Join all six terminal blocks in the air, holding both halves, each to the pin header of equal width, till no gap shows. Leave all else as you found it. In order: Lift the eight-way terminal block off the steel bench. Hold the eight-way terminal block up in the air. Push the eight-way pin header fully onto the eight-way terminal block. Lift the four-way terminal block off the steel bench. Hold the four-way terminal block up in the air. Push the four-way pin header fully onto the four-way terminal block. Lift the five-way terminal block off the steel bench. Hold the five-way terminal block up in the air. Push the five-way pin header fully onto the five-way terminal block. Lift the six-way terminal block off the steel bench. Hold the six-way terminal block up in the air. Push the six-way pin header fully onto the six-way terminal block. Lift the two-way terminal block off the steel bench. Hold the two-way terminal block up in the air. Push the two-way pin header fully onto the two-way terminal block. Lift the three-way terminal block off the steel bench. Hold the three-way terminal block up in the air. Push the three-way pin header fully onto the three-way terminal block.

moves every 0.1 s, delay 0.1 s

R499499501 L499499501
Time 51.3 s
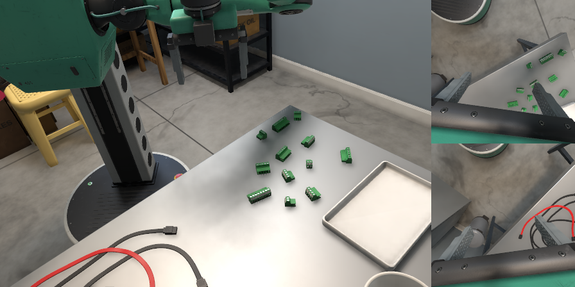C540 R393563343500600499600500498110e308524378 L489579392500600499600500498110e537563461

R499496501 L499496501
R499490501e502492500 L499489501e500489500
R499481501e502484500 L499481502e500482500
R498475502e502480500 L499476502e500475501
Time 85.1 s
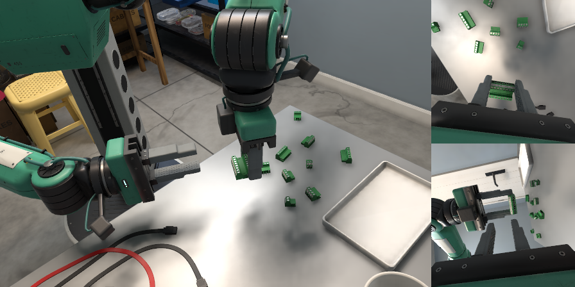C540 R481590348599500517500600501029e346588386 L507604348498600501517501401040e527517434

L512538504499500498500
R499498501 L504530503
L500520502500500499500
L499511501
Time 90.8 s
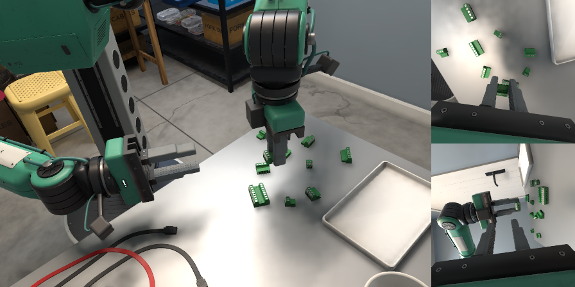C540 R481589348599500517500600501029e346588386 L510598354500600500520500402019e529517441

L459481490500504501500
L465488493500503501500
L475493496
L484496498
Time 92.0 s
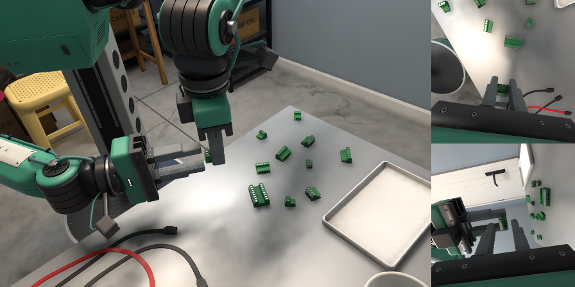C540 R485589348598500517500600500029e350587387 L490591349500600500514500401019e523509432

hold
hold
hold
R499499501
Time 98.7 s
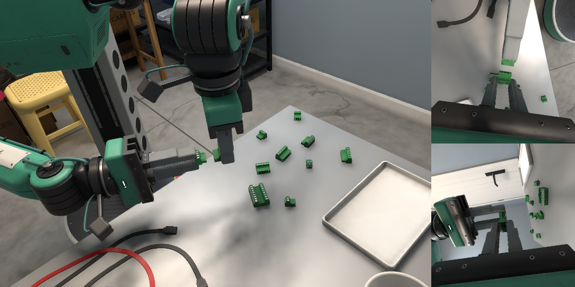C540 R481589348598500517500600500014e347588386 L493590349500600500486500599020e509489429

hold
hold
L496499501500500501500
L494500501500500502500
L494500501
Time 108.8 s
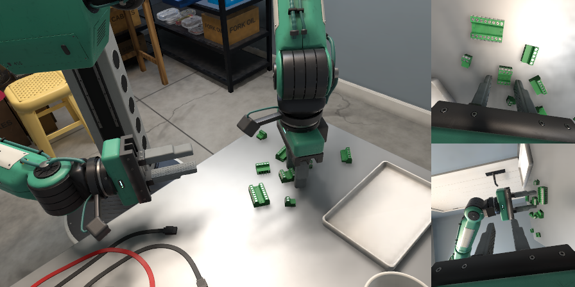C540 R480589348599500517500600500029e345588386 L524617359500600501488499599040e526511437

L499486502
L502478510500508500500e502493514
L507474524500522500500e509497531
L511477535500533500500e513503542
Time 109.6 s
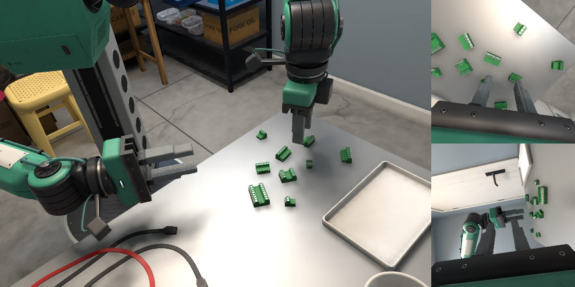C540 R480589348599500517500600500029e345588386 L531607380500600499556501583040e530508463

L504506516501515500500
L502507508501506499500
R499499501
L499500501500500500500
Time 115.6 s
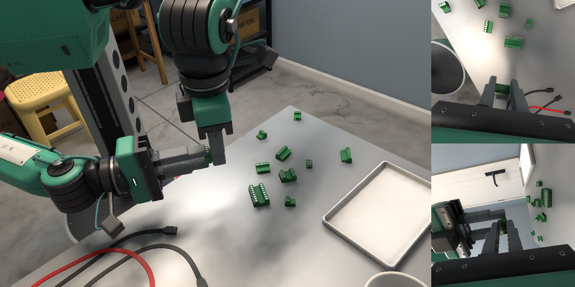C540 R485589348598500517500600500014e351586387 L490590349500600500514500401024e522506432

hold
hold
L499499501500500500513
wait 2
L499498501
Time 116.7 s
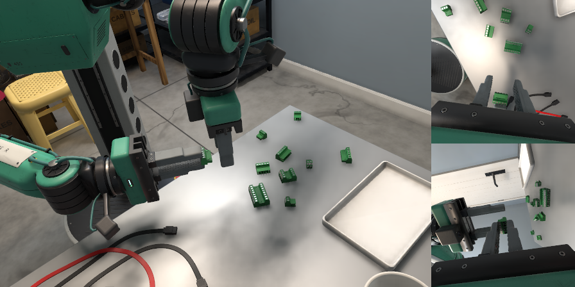C540 R483589348598500517500600500014e348587386 L495591351500600500526500403037e525509436

L517513518500459499500
L516514518500457499500
L514515518500457499500
L513515518500457500500
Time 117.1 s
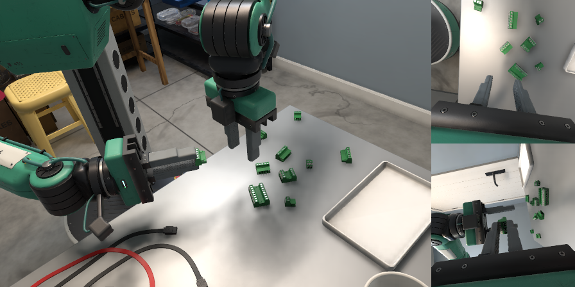C540 R481589348598500517500600500014e347588386 L503599359500600500583500443037e528512444

L512514517500459500500e505504511
L511513516500463500500
L509512513500470499500
L506512510500479499500
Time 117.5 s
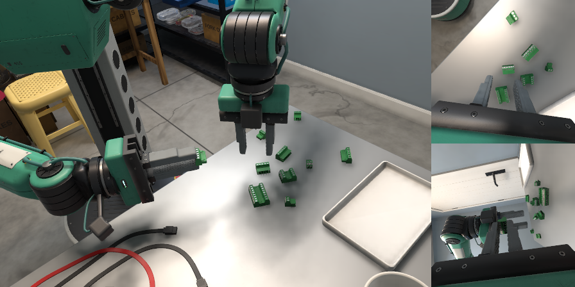C540 R481589348598500517500600500014e347587386 L508605365500600500600500491037e531514449

L502510506500488500500
L501507504500495500500
L500503502
hold
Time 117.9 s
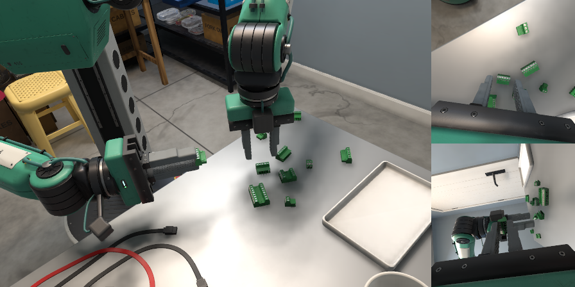C540 R481589348598500517500600500014e347587386 L509609367500600500600500508037e531516450

L499498501500500500500
hold
L500500502
L500505502
L499510502500499500500
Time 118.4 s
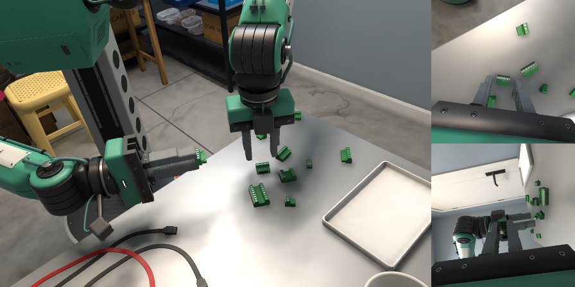C540 R481589348598500517500600500014e347587386 L509611367500600500600500508037e531516449

L499513502
L499513502
L499509502
L500504501
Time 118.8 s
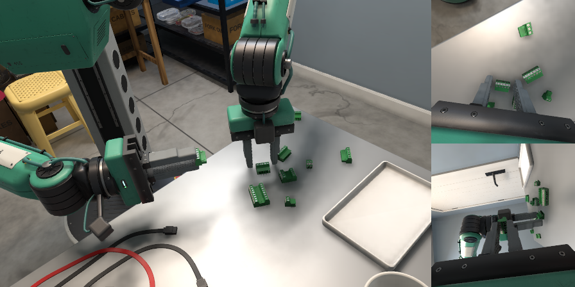C540 R481589347598500517500600500014e347587386 L509616368500600500600500509037e531518447

L499501501
hold
hold
L500498501500500500463
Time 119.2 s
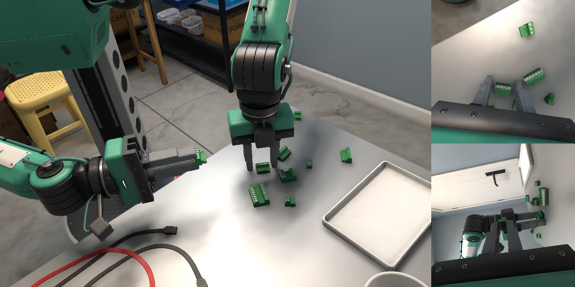C540 R481589348598500517500600500014e347587386 L509617368500600500600500509037e531518447

hold
hold
hold
L499498502
L499492502
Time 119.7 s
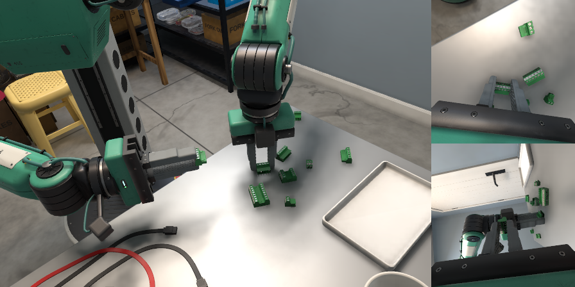C540 R481589348598500517500600500014e347587386 L509617368500600500600500509025e531518447

L498483501500502500500
L496473496500513500500
L493464490500526500500
L491466486500537500500e494488492
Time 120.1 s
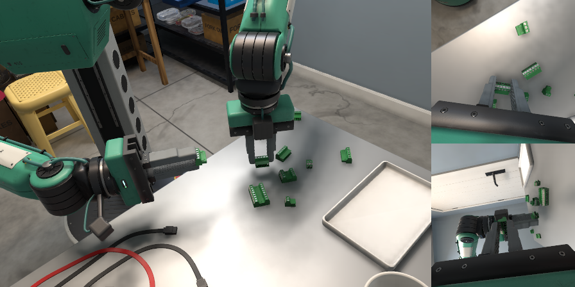C540 R481589348598500517500600500014e347587386 L508608366499600500600501494025e531515449

L489474484500543500500e492489485
L488480483500546500500e492492483
L488482483500546500500
L487482484499545500500
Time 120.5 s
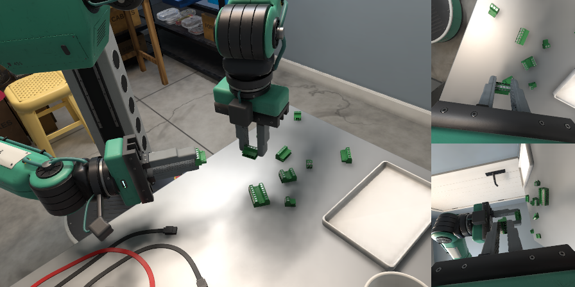C540 R481589347598500517500600500014e347588386 L503596357500600501569500427025e528511442

L485484485499543501500
L484487487500536501500
L481490489500528500500
L482493493499517500500
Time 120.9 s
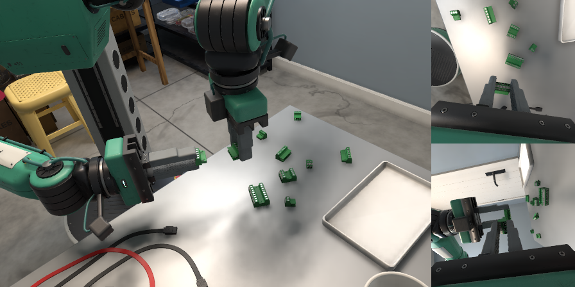C540 R481589348598500517500600500014e347588386 L498591351500600501524501403025e524509435

L486496497499507500500
R499499502 L491498500
hold
hold
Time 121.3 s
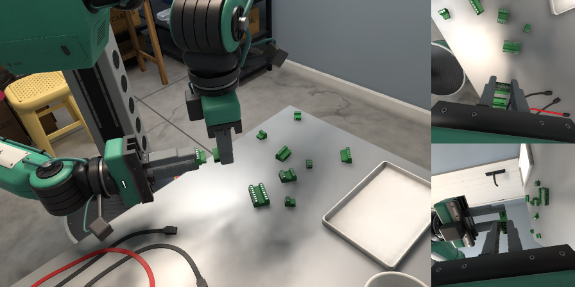C540 R481589348598500517500600500014e347588386 L493590349500600500513500401025e523508433

L497499501500499501500
L494499501500499502500
L493499501500500502500
L494499501
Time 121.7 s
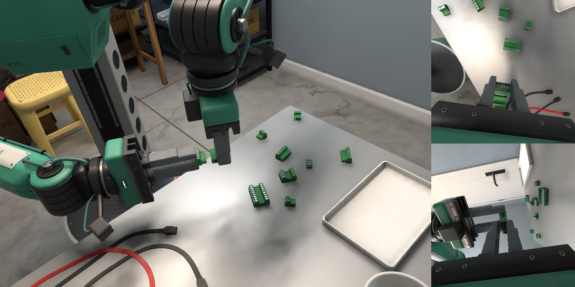C540 R481589348598500517500600500014e347588386 L491590349498600500514500401025e523508433

L495498500
L495498500
L494500500499500501500
L491500500499500503500
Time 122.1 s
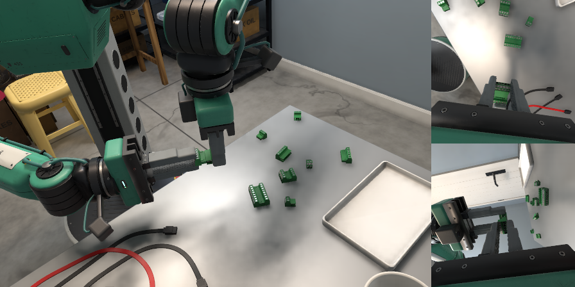C540 R481590347598500517500600500014e346588386 L489591349497600499514500401025e522508432

L490501500500500504500
L489501500500500505500
L490500500
hold
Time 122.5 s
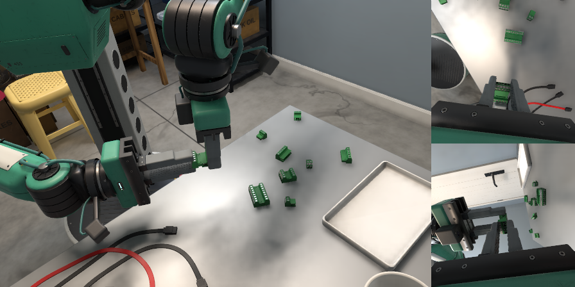C540 R480590347598501517499600500014e345588385 L487591348494600499514500401025e523508432

L497498503
L502497504500500500500
L505497504500500498500
L506497503500500497500
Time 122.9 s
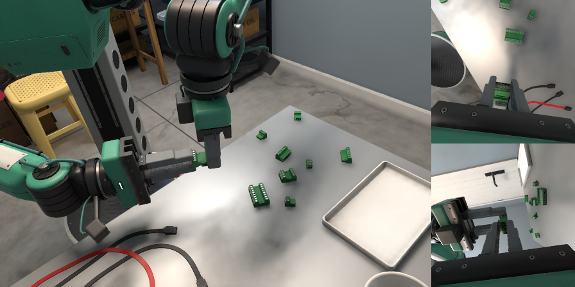C540 R481589347598500517500600500014e346588386 L488591349494600499514500401025e523508433

R500498501500500500500
hold
R497499501
R497499501
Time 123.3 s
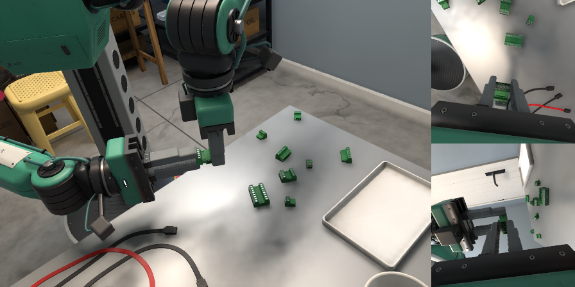C540 R482589348598500517500600500014e347588386 L489590349496600499514500401025e523508433

R497499501500500500510 L501498501500500499500
R497499501500500500507
hold
hold
L499499501500502500500
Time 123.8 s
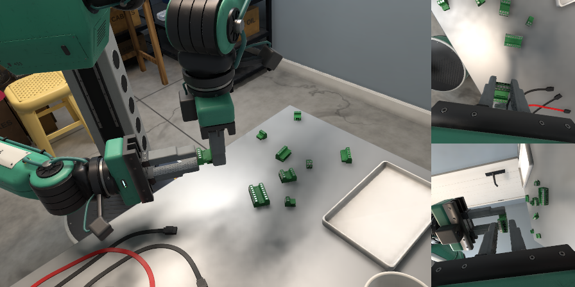C540 R481589348599500517500600500021e346588386 L490590349497600499514500401025e523508433

L498499498500510500500
L497499494500521501500
L495499489500534501500
L494499486500545501500
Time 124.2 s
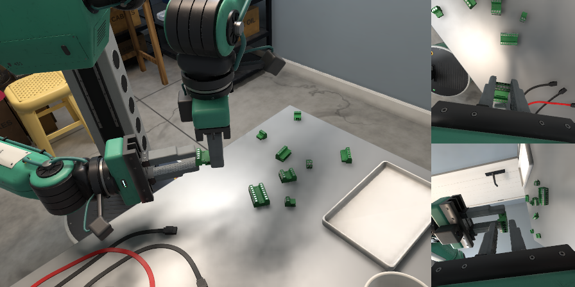C540 R481589348599500517500600500021e346588386 L489590347496600501491500400025e522509429

L491499486499549500500
L489499488499550500500
L486498490500550500500
L484498492500548501500
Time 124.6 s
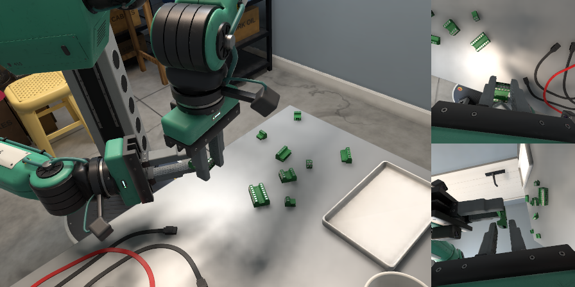C540 R481589348598500517500600500021e346588386 L486590340498600503425500434025e518510422

L487498495499539501500
L491499498499527500500
L494499501500514500500
hold
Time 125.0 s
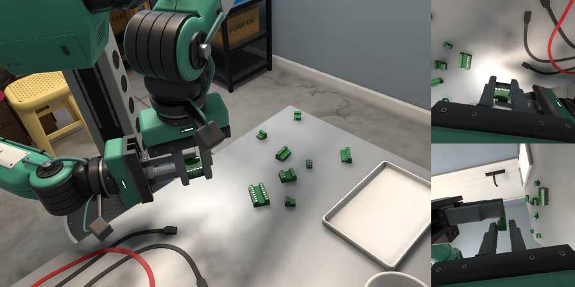C540 R481589348599500517500600500021e346588386 L481590338499600504402500480025e517511418

hold
L500499501500500500500
hold
hold
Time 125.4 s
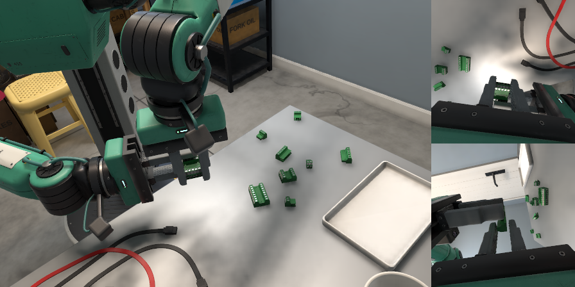C540 R481589348599500517500600500021e346588386 L481590338499600504402500482025e517511418

R499498501500500500479
hold
hold
hold
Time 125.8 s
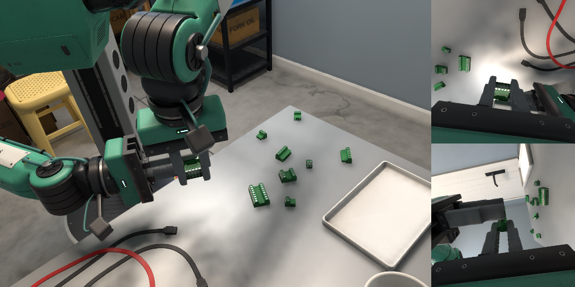C540 R481589348598500517500600500014e347587386 L481590338499600504402500482025e517511418

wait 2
L499499504
L499500506501500500500
L499501508503500500500
L499501509504499500500
L499501509503494500500
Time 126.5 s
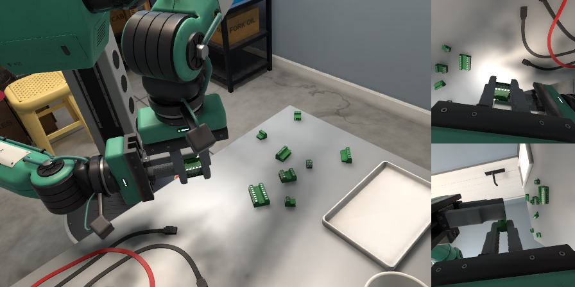C540 R481589349598500518500600501014e346588386 L481591339499600505402500481025e517511419

L500501508503490500500
L499501508502493500500
L498501507502499500500
L496501507502510501500
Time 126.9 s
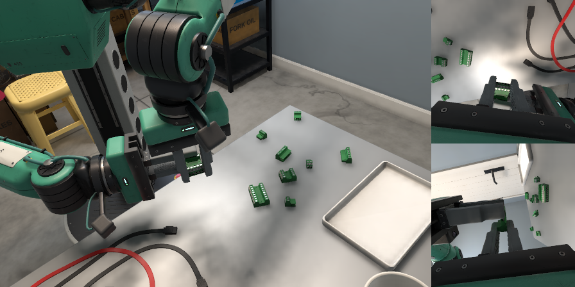C540 R481589349598500519500600501014e346588386 L481591340499600506404501472025e517511419

L495501507502520501500
L496501508502515501500
L497501508502504501500
L499501508503491500500
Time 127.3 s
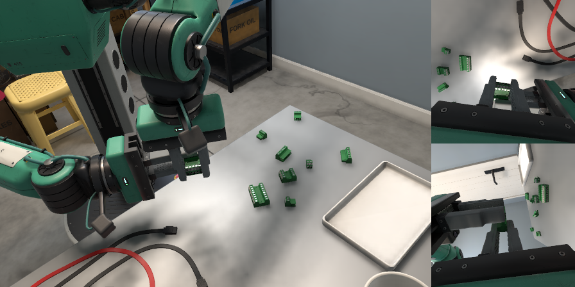C540 R481589349598500519500600501014e346588386 L481591340499600506400500491025e518511419

L500501508503482499500
L500501508502486500500
L499501507502496500500
L497501507502507500500
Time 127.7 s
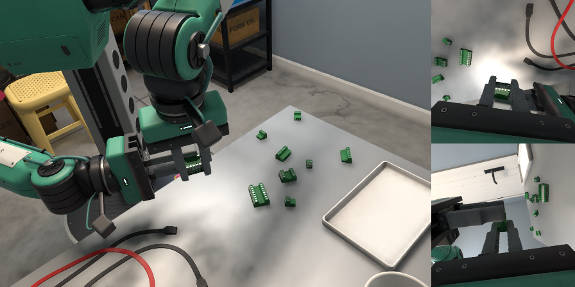C540 R481589349598500520500600501014e347587386 L481591341498600506404500474025e518511420

R498499494 L496502506502515501500
L496502506503512501500
L498501506
L498501506502498500500
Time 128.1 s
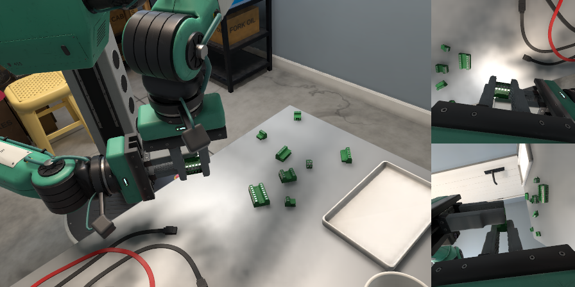C540 R481590349598500518500600501014e346588386 L481591341499600507401500488025e517511419

L499501507501495500500
hold
hold
hold
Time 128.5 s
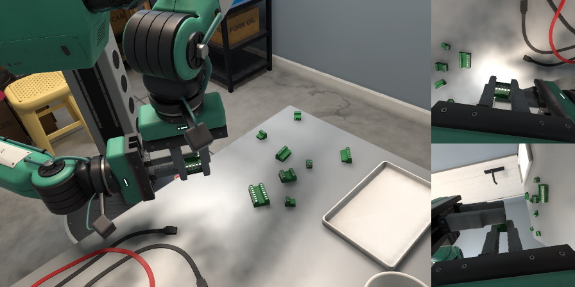C540 R481590349598500519500600501014e347588386 L481591341499600506401500484025e518511420

L499501507503494500500
L500501508503488500500
L499501508
L498501507502498500500
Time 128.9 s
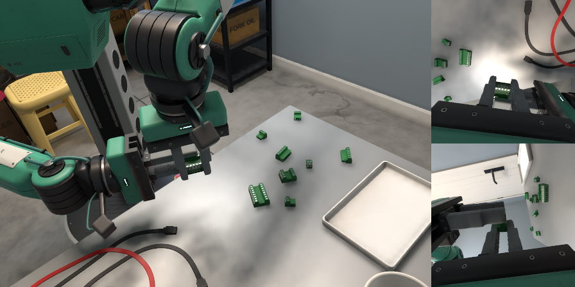C540 R481590349598500520500600500014e347588386 L481591341498600506403500475025e518511420

L497501507502508500500
L496501506502516501500
L496502506503513501500
L498502507503504500500
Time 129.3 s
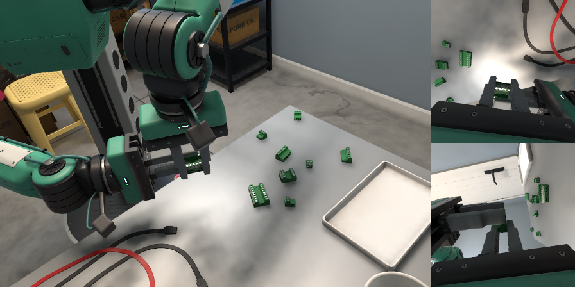C540 R482590349598500518500600501014e346588386 L481591341499600507401500487025e518511420

L499501507502494500500
L500501507502488500500
L500501507502490500500
L499501506
